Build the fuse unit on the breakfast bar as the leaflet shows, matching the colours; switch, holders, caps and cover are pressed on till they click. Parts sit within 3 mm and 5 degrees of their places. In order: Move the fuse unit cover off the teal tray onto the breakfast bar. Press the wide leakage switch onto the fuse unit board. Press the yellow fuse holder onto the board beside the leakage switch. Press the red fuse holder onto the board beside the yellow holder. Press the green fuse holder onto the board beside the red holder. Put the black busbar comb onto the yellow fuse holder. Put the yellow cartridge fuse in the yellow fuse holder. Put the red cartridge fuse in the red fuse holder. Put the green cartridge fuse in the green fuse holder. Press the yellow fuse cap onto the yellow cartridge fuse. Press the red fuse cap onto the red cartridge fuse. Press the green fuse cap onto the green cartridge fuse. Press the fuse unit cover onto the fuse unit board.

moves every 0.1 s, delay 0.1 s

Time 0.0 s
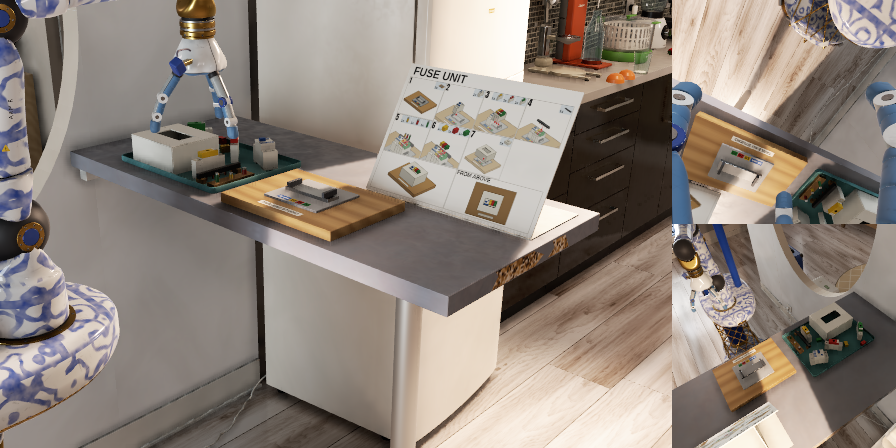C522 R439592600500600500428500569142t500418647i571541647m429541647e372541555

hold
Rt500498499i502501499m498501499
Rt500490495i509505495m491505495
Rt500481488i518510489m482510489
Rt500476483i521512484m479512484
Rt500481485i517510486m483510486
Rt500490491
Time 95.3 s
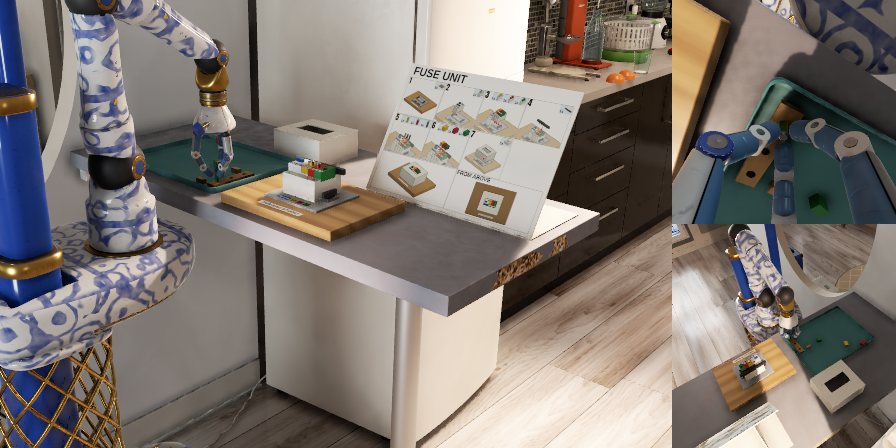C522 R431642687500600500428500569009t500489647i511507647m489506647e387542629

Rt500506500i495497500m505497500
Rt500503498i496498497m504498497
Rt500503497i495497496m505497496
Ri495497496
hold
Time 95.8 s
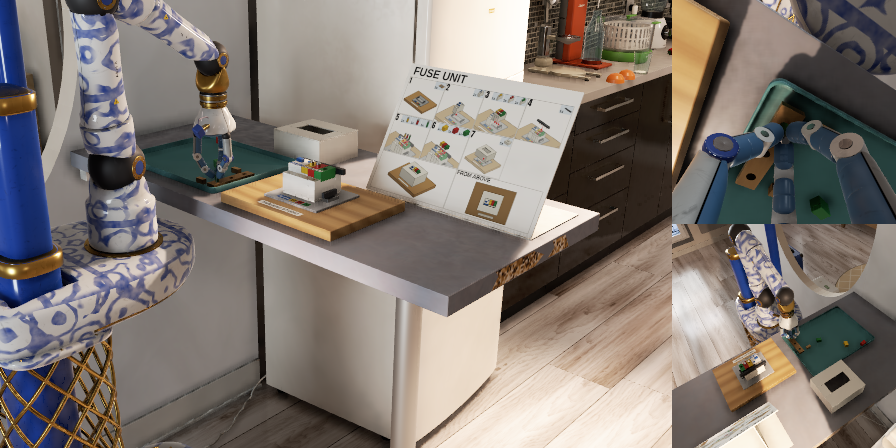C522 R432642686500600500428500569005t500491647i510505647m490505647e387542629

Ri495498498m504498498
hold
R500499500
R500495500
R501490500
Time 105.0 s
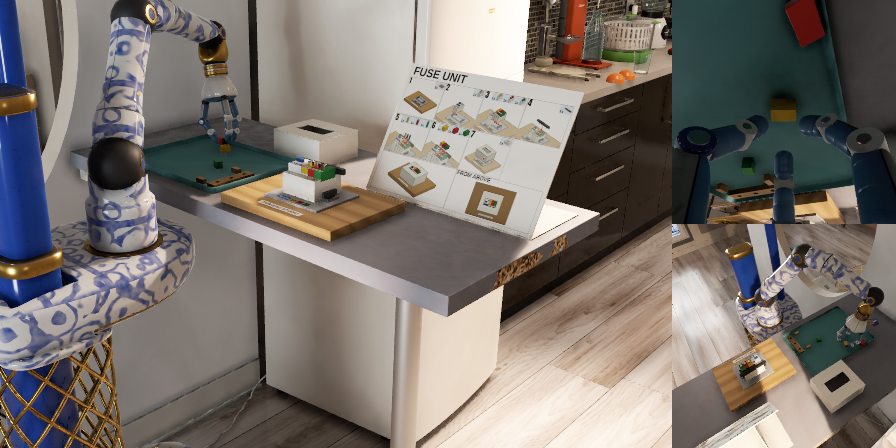C522 R427643752513595472598484493030t500477647i520511647m480511647e389562696

R500509500t500507497i492495496m508495496
R500504500t500501499i498499499m502499499
Rt500505499i495495498m505497498
Rt500508498i491492496m508496497
Rt500511496i488489493m511494494
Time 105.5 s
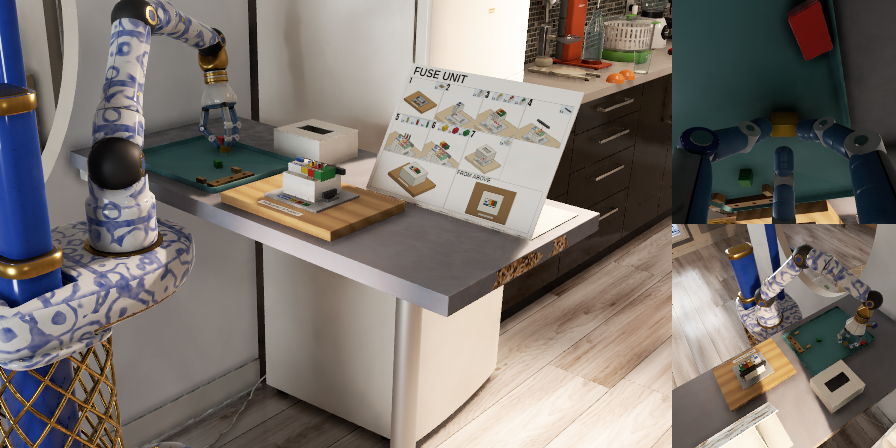C522 R427645752513595472599484493019t500480646i516511646m488507644e389562697

hold
Ri491488494m504497498
R501500499t500507497i492491496m499501501
R501496499t500508497i492491495m499501501
R501490498
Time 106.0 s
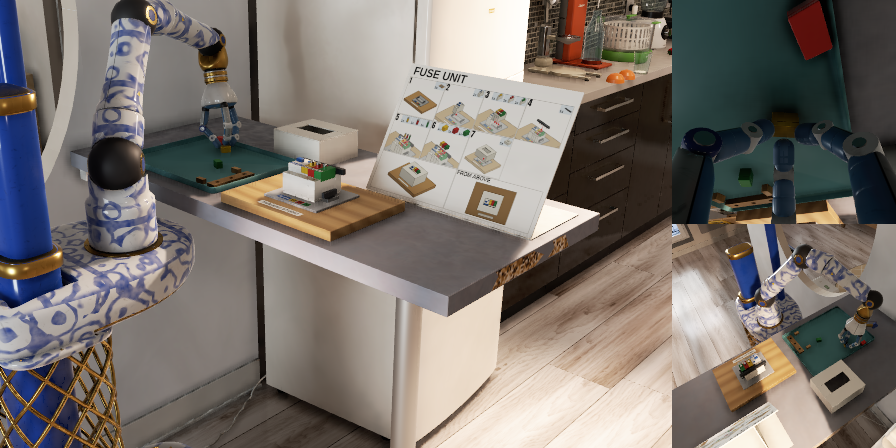C522 R427645752513595472599484493012t500482645i512512645m494503641e389562697

R505480492i492490495
R511474483500499500500i493490496m499500501
R520474467500497500500t500506498i495490497m498501502
R528478453500495501500t500504499i496491497m497501502
R533482445499494501500t500502499i497492497m496502502
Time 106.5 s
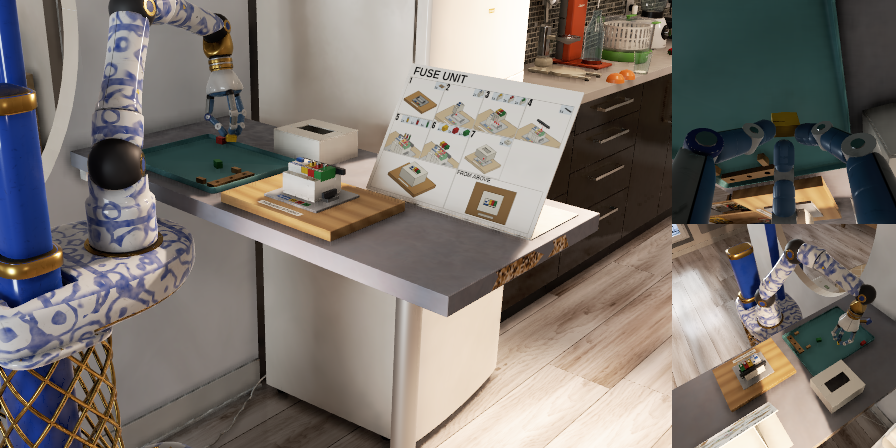C522 R433634742514595473599484496012t500483645i513512646m493504642e390556689

R534485443499493500500t500501499i497494497m496503502
R534487443499492500500t500501500i498495498m495503502
R534487443499492500500t500501500i499496499
R535487443499493500500t500502499i497496498m498501501
R535487443499493500500
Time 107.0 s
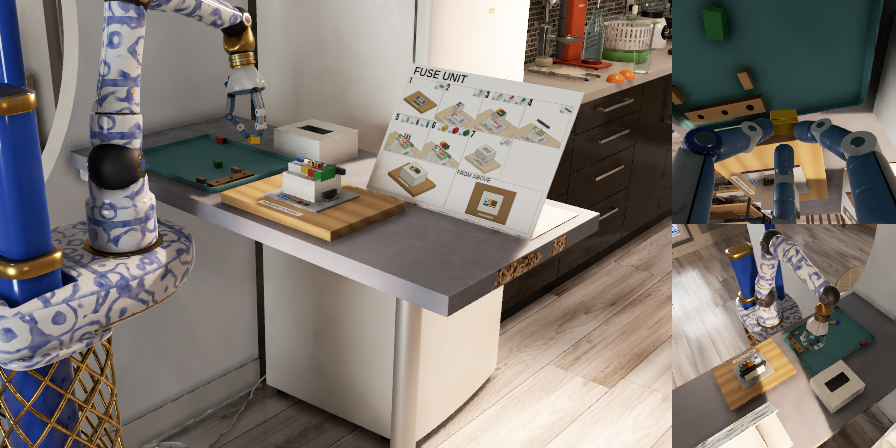C522 R451627713517595475598485509018t500481646i514511646m488507644e394545666

R535487443499493500500
R534487443499492500500t500503499i495496497m501499499
R534487443499492500500t500505499i494495497m503498499
R535488443500493499500t500505498i493495496m504498498
R535488444500493499500t500505498i493494496
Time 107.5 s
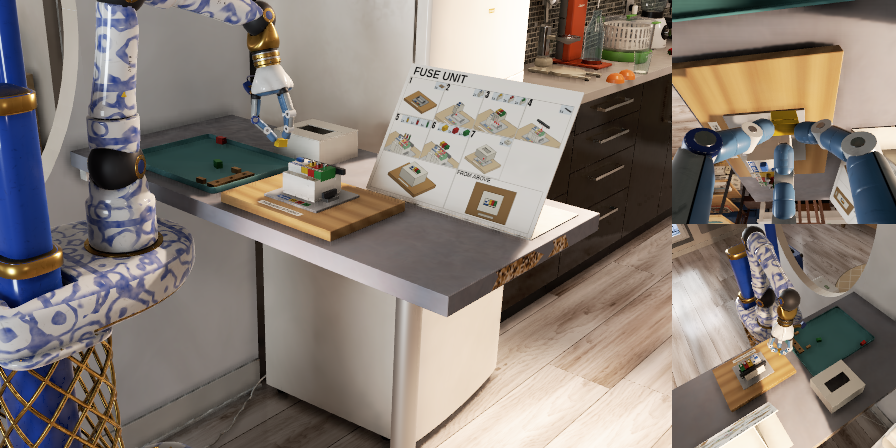C522 R470620683520595478596485522016t500482646i513511646m489506644e395541648

R535489444499493500500t500504499i494494497m501499500
R532491448499494500500t500502500i496494498m499500501
R528495456499496499500
R518503472499498499500t500502499i498495498m497502501
R508510488t500501499i499496498m497502501
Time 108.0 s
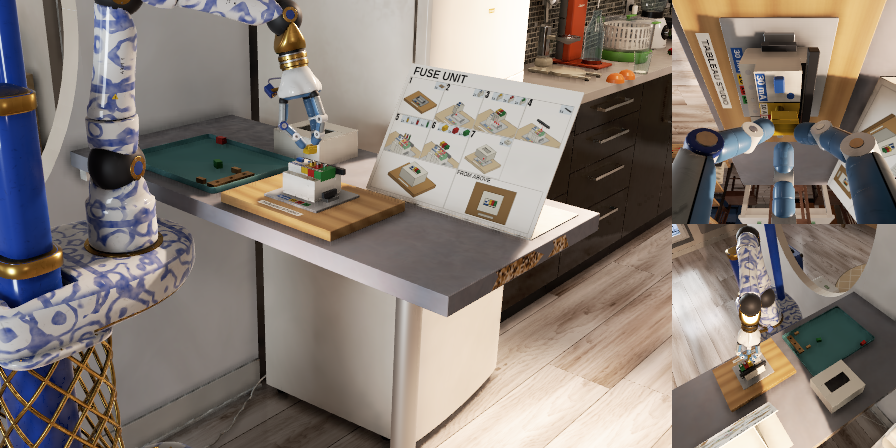C522 R486616656522595480594485531015t500481647i512512646m490506644e396541642

R502508497i500496499
Ri500497499m498502501
Ri499497499m499501501
Rt500503499i496497498m501500500
hold
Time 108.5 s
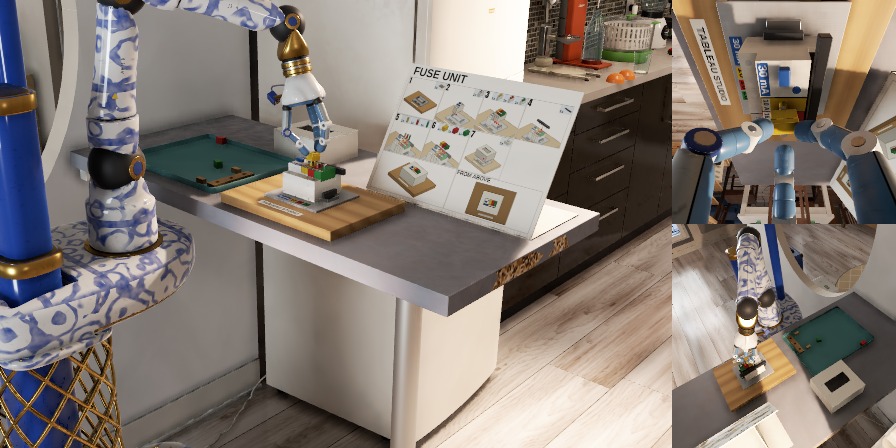C522 R487618655523595480594485532019t500481646i514511646m487508645e397541643

R499500500503499498500
R498500500506499497500
R497499499507499497500
R497499499507499498500t500502500
Rt500501500i498497499m499500500
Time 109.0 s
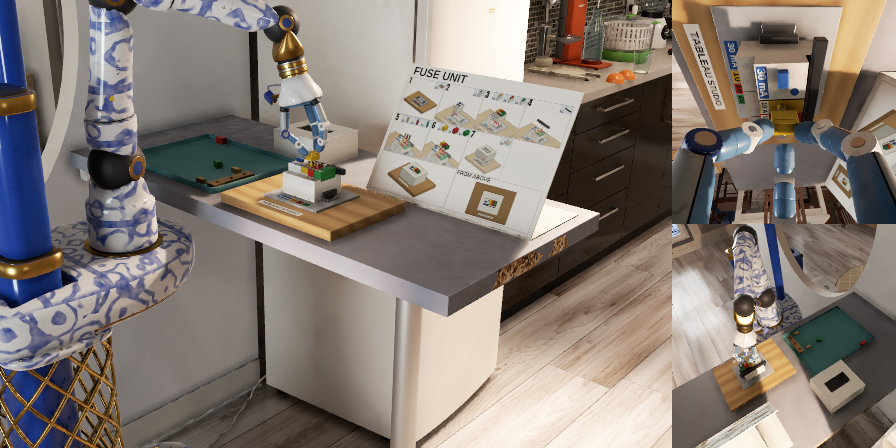C522 R486618655526596487592479532018t500481646i513511646m488507645e394541639

R500501500502500499500
R501503501i499497499
R500504500i500497500m498501501
R499504499t500501500
R500504500i500497500
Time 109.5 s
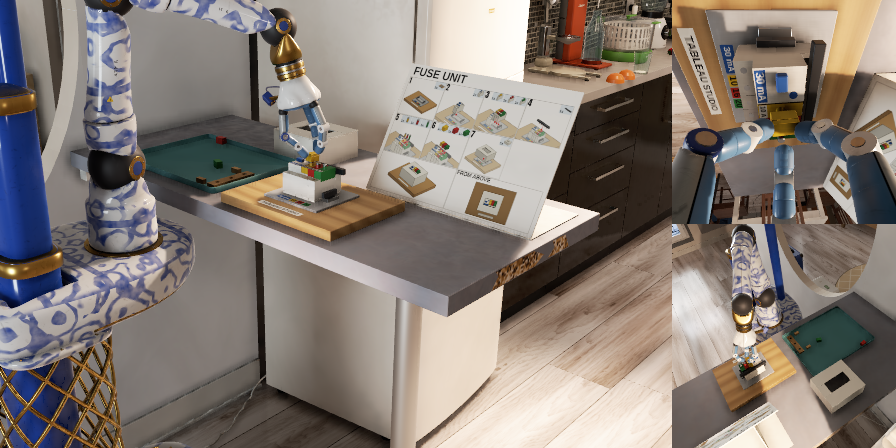C522 R486619655528596490592477531019t500481647i514511647m487508645e393541636

R500503500
R500503500
hold
hold
hold
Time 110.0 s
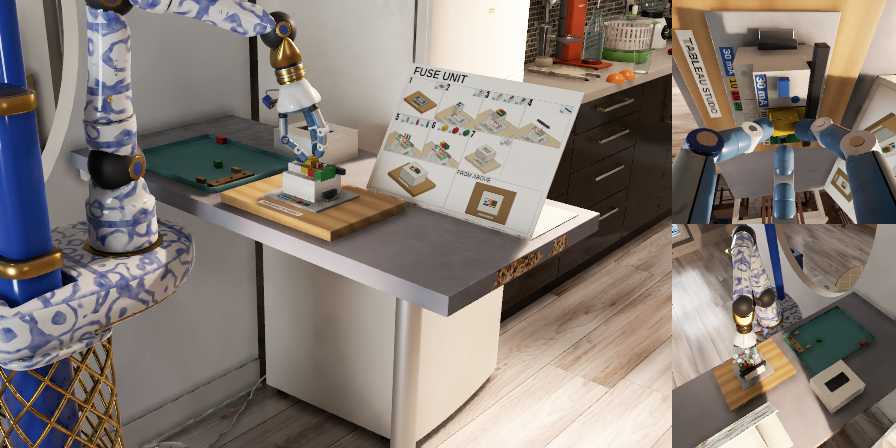C522 R486621655528596490592477531020t500481647i515510647m486508646e393541636

R500503500500503500500
R500506500500506500500
R500507500
R501507499
R501508499
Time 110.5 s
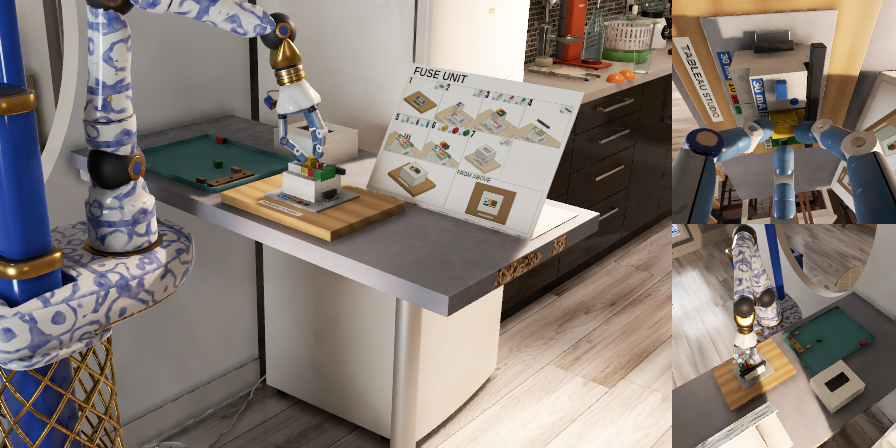C522 R486621655528596489593476526019t500481647i513511646m486508646e394541637

R501508499499501501500
hold
hold
R501504499
R501501499
R501499499
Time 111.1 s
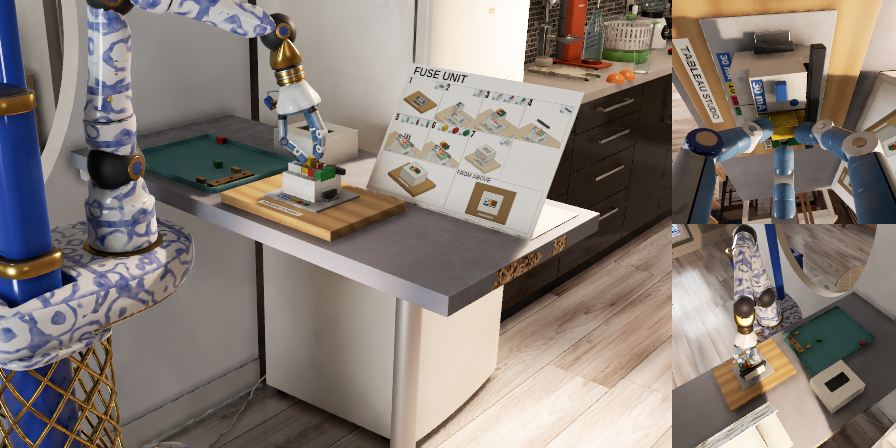C522 R486622655527596489594476526020t500481647i513511646m486508646e394541637

R500497499
hold
R500499500
hold
hold
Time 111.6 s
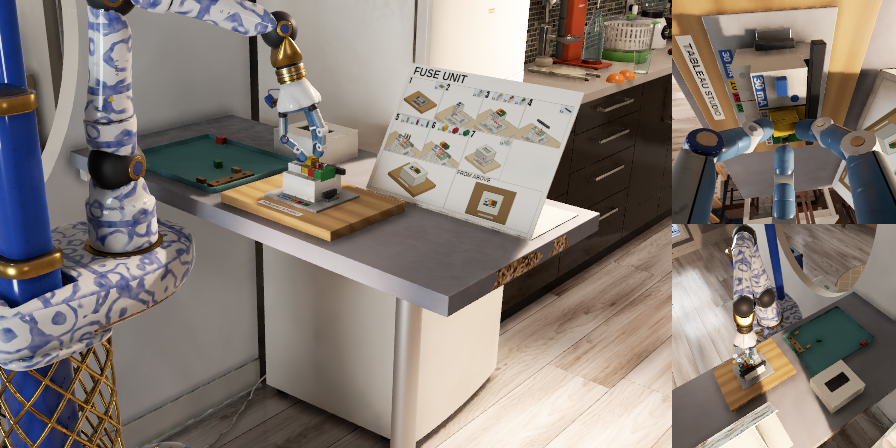C522 R486621655527596489594477526020t500481647i515510647m486508646e394541637

R500501500
R500502500
Ri500499500
Rt500499500i501500500
Rt500498500i502501500m499501500
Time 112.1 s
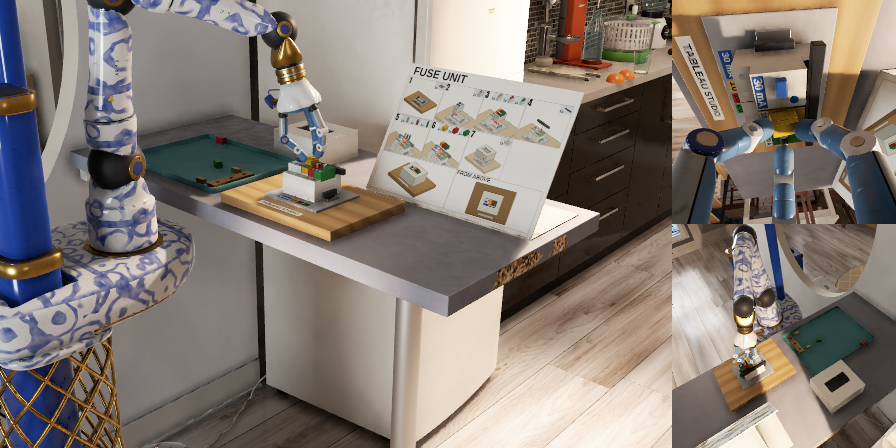C522 R486621655527596489594477526020t500481647i515511647m486508646e394541638

Rt500497500i503501500m498501500
Rt500497500i503501500m497502500
Rt500495500i507503500m494503500
Ri507503501
Ri505501500
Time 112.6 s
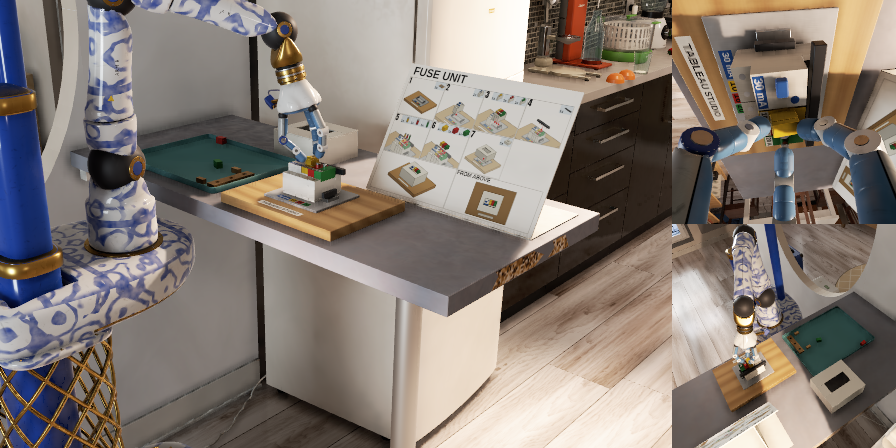C522 R486621655527596488594477526030t500476647i519513647m482511646e394541638

Ri501500500m498501501
Ri500499500m498501501
hold
Rm499501500
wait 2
R501501500497499501500t500502500i498499500m501499500
R502502500494499503500
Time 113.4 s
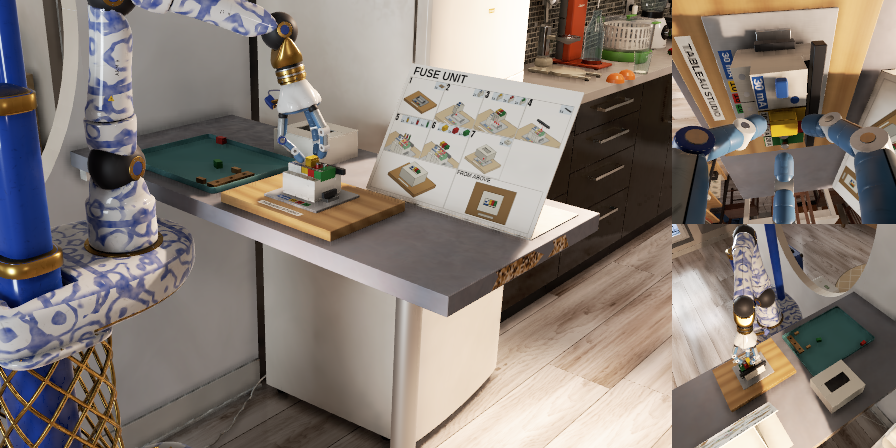C522 R486621655527596488594477526035t500474647i522513647m478513647e394541638

R503503501493499504500
R503503500493499503500
hold
R500501500498500501500
hold
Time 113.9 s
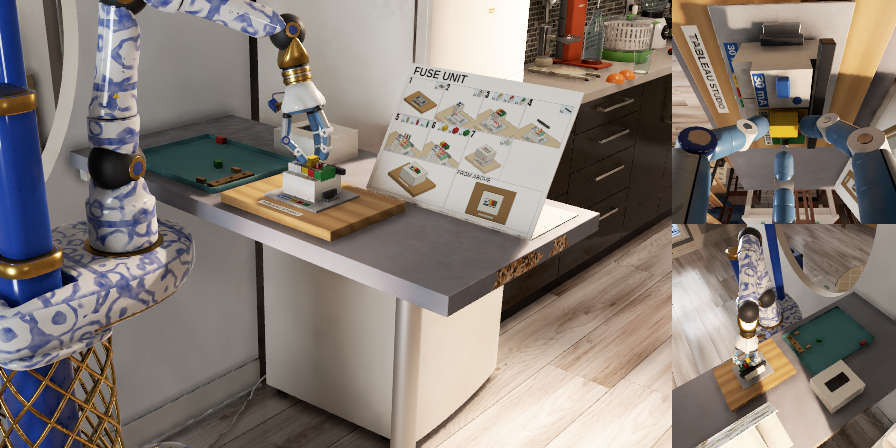C522 R487622654522595479594484529032t500476647i520512647m479512647e397541645

Rt500505500i496497500m504498500
hold
Rm504498500
Rt500504498i494497497m504498498
Rt500508496i490494494m508496496
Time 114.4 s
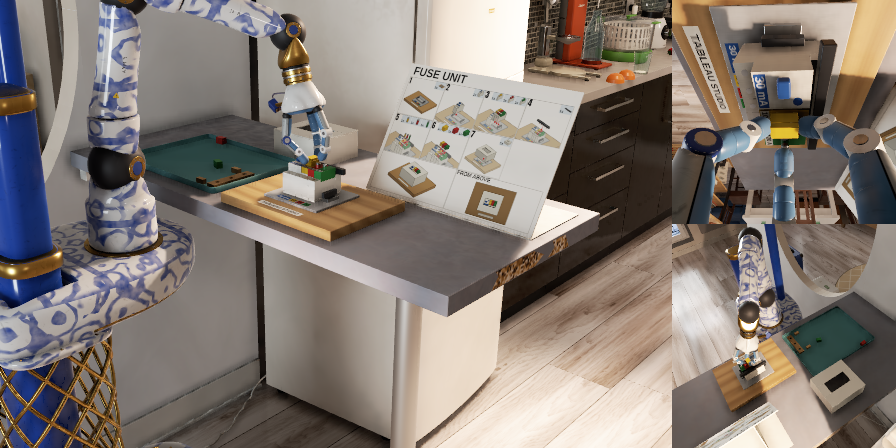C522 R487623655522595478594485529026t500479648i519511648m483510647e398541645

Ri489493494m508496496
Rt500508496i491492495m506496497
Rt500510495i491490494m505497497
hold
Ri491489494
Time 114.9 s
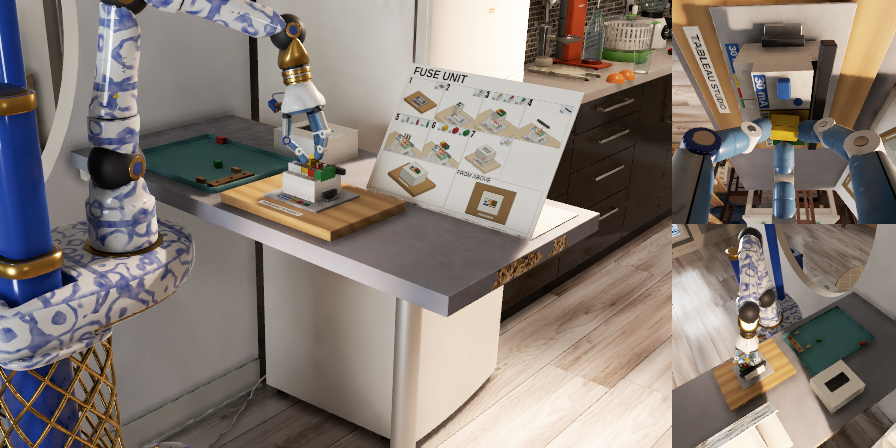C522 R487623655522595478594485529016t500481646i515512646m492505642e398541645

hold
Ri492488494
Ri493487494
R500498500
R500493500
R500490500
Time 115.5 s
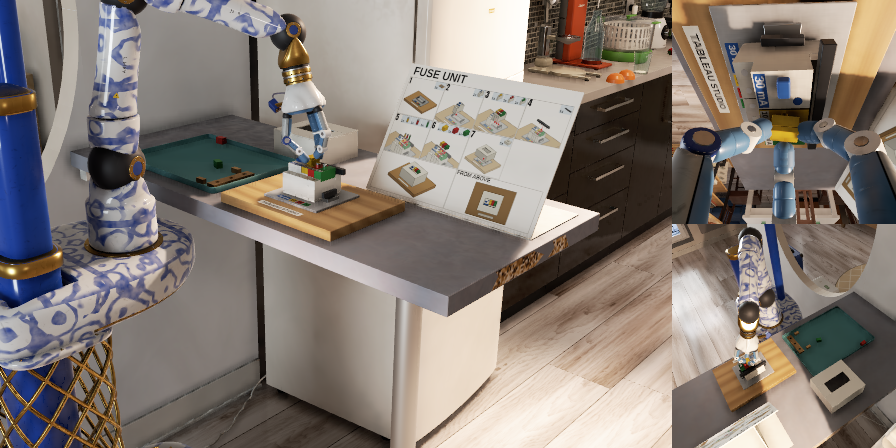C522 R487622655522595478594485529016t500481646i515512645m492504641e398541645

R500489500
R500492500
Ri493486495
hold
hold
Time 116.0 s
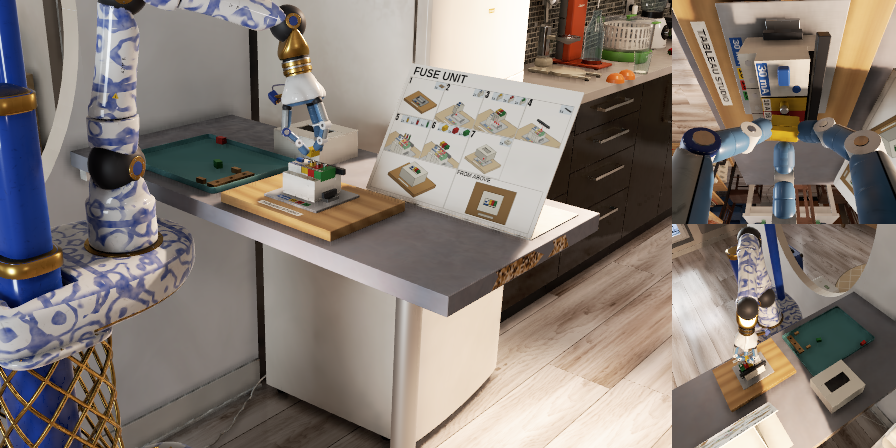C522 R487618655522595479594485529016t500481646i516511646m493504641e397541644

R500502500498498500500
R500503501496495500500
R500504502496494499500
R499505502496495499500
R499504500497497500500
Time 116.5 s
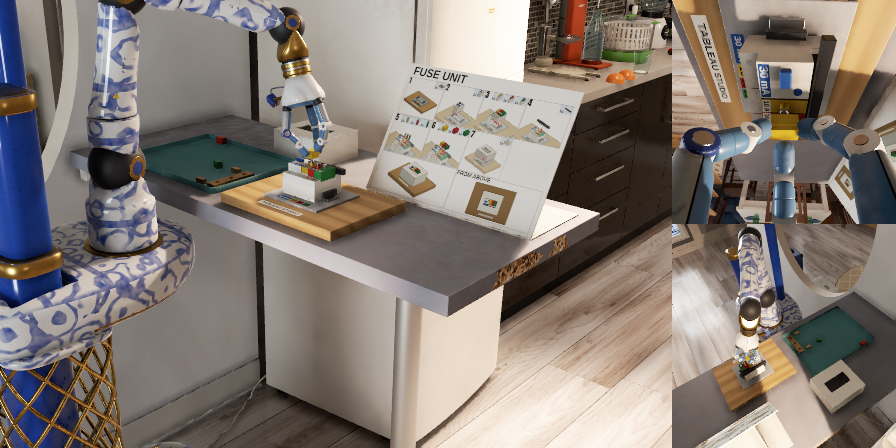C522 R487619655524594476593486535016t500481646i517511646m493504641e397541644

R500503500
R500503500
R500503500
R500503500
R500503500
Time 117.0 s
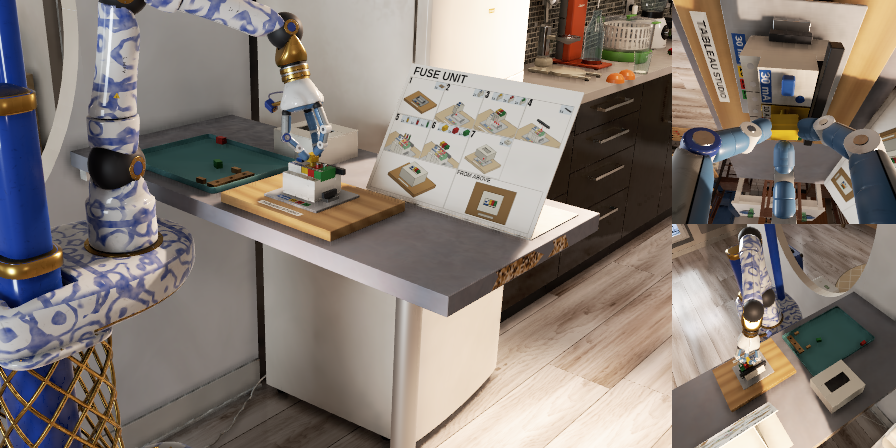C522 R487621655524593474592487538016t500481646i517511646m493504641e397541645

R500503500
R500503500
R500502500
hold
hold
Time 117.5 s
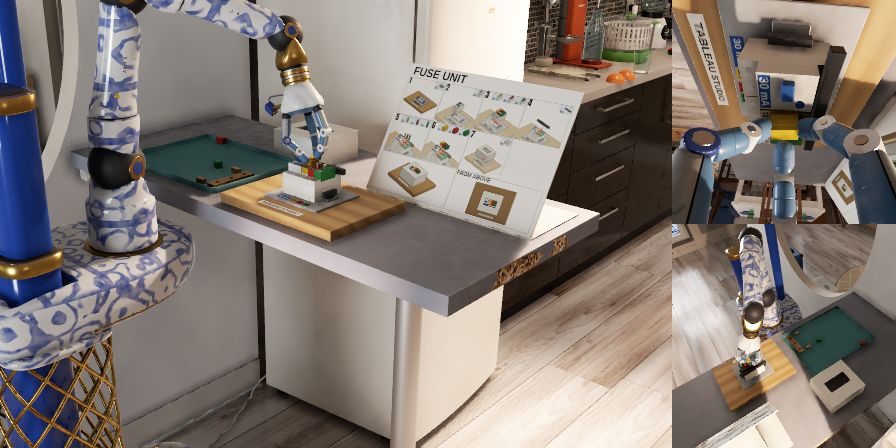C522 R487623655524593474592487538016t500481646i517511646m493504641e397541646

R500503499500503500500
R500505499500506500500
R501506499500505500500
R501506499
R501506499
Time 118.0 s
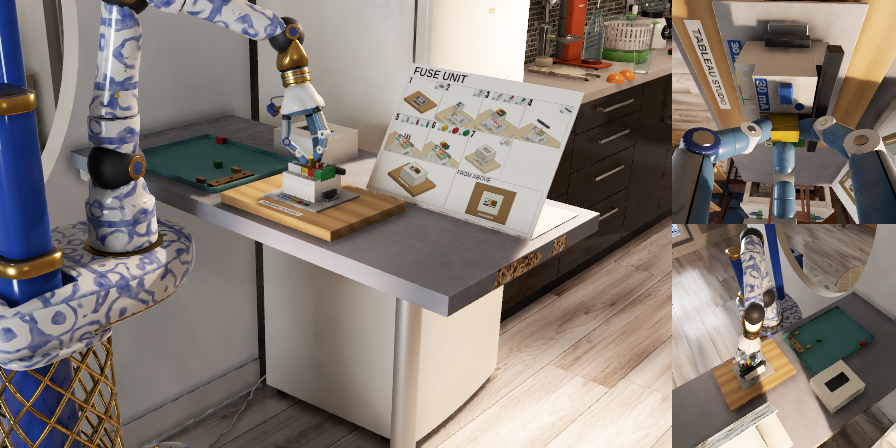C522 R487624655523593473594487533015t500480646i516511646m493504641e398542647

R501506499
R501506499i493486494
hold
R500503500
R500500500
R500498500
R500496500
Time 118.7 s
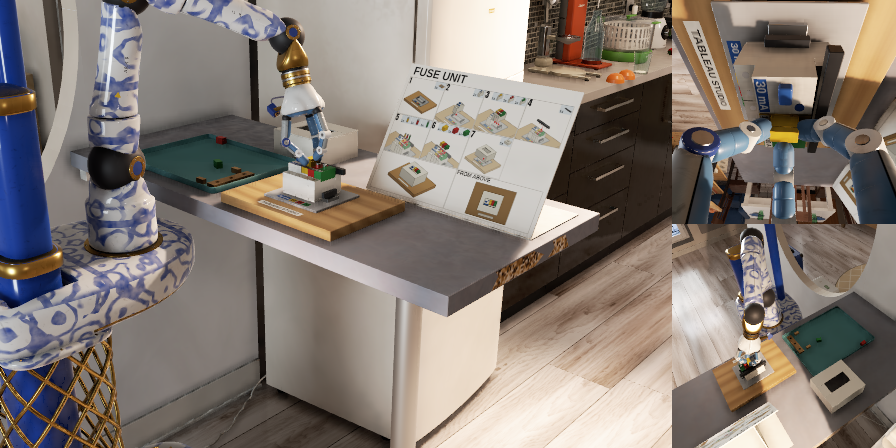C522 R487624655523594473594487533016t500480646i516511645m493504641e398542647

R500496500
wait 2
Rt500509496i493492496
Rt500503499i498497499
Rt500499500i501500500
Rt500499500i501500500m499501500
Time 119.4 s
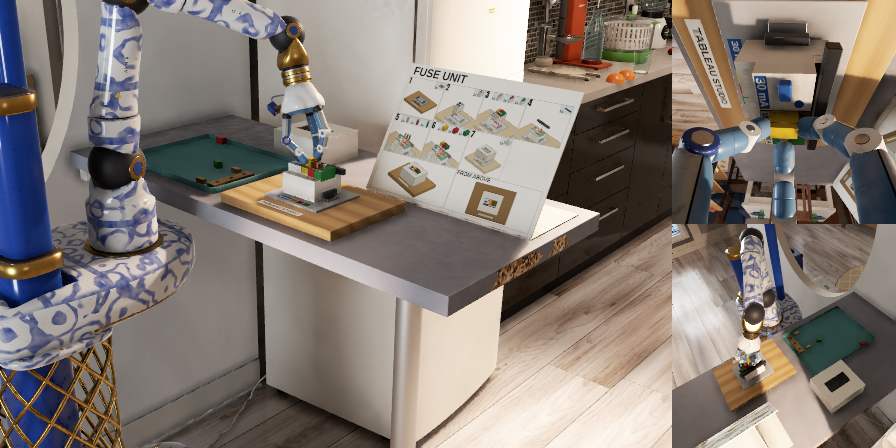C522 R487623655523593473594487532017t500479647i518510646m493504641e398542647

Rt500498499i501500499m498501500
Rt500498499i502501499m497502500
Rt500498500
hold
R500499500t500498501i502501501m493504503
R500493500t500498500m490505504
R499487502i502501501m490506505
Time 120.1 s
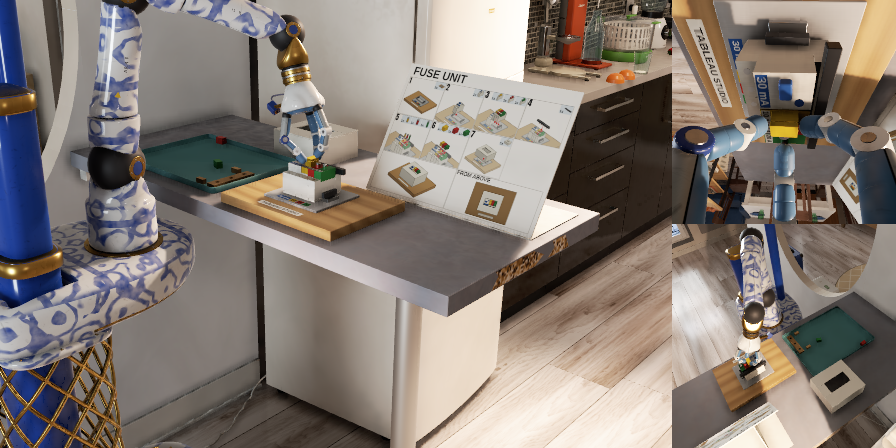C522 R487622655523593473594487532027t500475647i522512646m488507642e398541646

R493483514500499500500m492504503
R484484529500496500500t500502500i498499500m497502502
R476492544500488499500t500503499i495498498m502499499
R471502553500480499500t500501500i498499500m500500501
R469509557500476499500t500502499i497499499m502499499
